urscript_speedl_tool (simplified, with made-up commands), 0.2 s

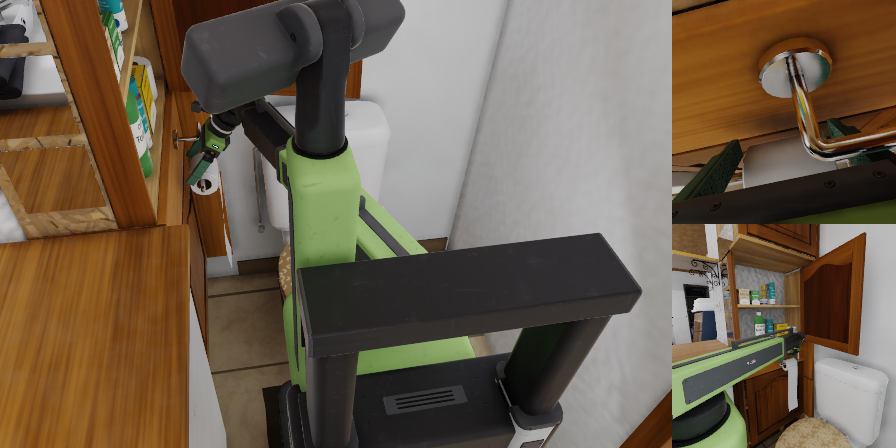R -380 986 1225, -59 80 -11, -18 0 98, 110. Camera 1275, 2 70 71, 100 -3 0

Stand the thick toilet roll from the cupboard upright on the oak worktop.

speedl(in_tool([0.000, 0.000, 0.000, 0.00, 0.00, 0.00]), a=5)
rq_move(0)
